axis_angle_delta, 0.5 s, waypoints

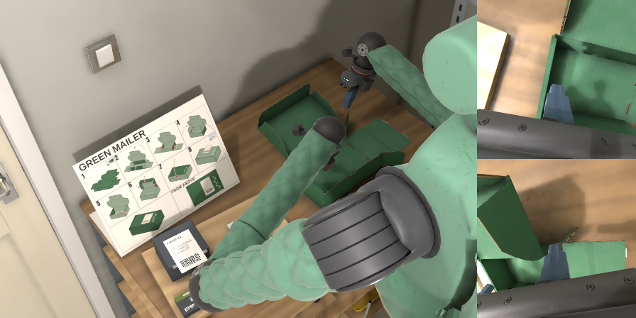R 791 -295 113, 2 32 -95, 16 -94 -31, 0. L 632 -63 100, 26 4 -97, 16 -99 1, 0. Base. Camera -336 614 1515, 60 -28 -75, -49 -87 -7

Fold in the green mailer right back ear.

right position: 2.3 0.9 -0.8; rotation: 0.01 1.00 0.06 0.3; gripper: 0.0
left position: 0.6 -3.3 -7.2; rotation: -0.35 0.93 -0.04 15.3; gripper: 0.0
base: 0.0 0.0 0.0
